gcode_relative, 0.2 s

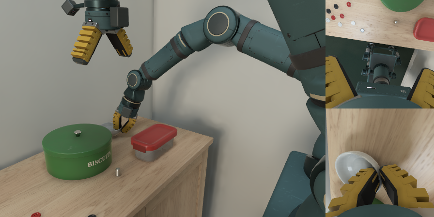R 743 -163 840, 30 18 -94, -81 -47 -35, 1. L 543 97 1147, 0 0 -100, 0 -100 0, 87. Camera 130 497 1248, 51 -78 -35, -83 -56 3

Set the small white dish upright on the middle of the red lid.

T1 G91 G1 X-20.8 Y-0.2 Z34.5 A0.0 B0.0 C0.0 S0.0
